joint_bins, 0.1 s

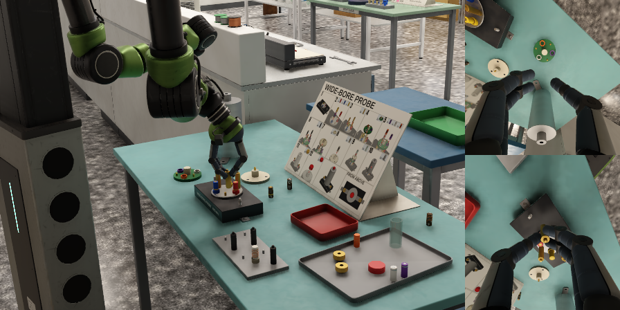R joints -49 4 79 -41 -88 -82, 395 24 882, 1 -1 -100, -69 72 -1, 2, tips 0 -9 145, 12 9 146, -12 10 146. L joints 5 5 95 -41 -104 -89, 477 327 988, 0 0 -100, -26 97 0, 25, tips 0 22 146, 12 -20 147, -12 -20 147. Torso joints 816. Base. Camera -549 -1254 1511, 56 75 -34, 79 -61 -5

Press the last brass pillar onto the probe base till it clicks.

128 130 121 128 131 131 0 128 128 128 128 128 128 128 128 128 128 128 128 128 128 128 50 128 128 128 128 128 128 128 128 128 128 128 128 128
